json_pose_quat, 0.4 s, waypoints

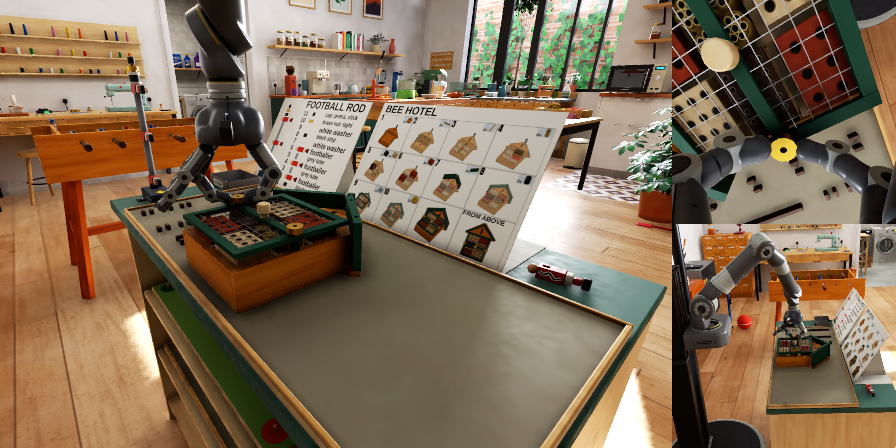R 515 238 109, 1 0 -100, -80 61 0, 22, tips 0 -24 158, 30 122 160, 0 21 161, -30 123 158. Camera 186 -328 309, 67 65 -36, 69 -72 0
{"arm": {"position": [0.515, 0.238, 0.109], "rotation": [0.003, -0.444, 0.896, -0.001], "gripper": 0.022, "thumb": [0.000, -0.024, 0.158], "index": [0.030, 0.122, 0.160], "middle": [0.000, 0.021, 0.161], "ring": [-0.030, 0.123, 0.158]}}

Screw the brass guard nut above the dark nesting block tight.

{"arm": {"position": [0.516, 0.239, 0.108], "rotation": [0.003, -0.115, 0.993, -0.001], "gripper": 0.004, "thumb": [0.000, -0.017, 0.154], "index": [0.030, 0.118, 0.162], "middle": [0.000, 0.008, 0.154], "ring": [-0.030, 0.119, 0.161]}}
